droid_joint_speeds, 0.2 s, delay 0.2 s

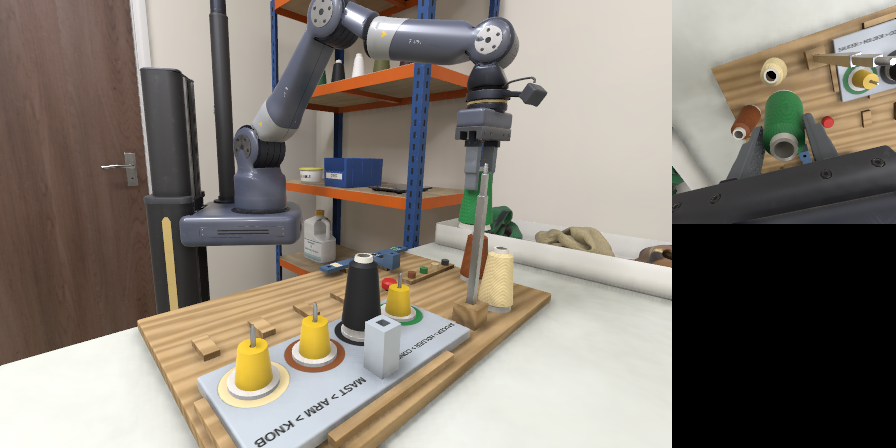R joints 43 48 55 0 77 14, 481 -388 241, 1 0 -100, -83 -55 -1, 45. Torso joints 546. Base. Camera 150 -935 284, 13 97 -21, 99 -13 2

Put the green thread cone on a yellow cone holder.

[0.50, -0.15, 0.30, 0.00, -0.15, -0.50, 0.64, 0.000, 0.000, 0.000, 0.00]
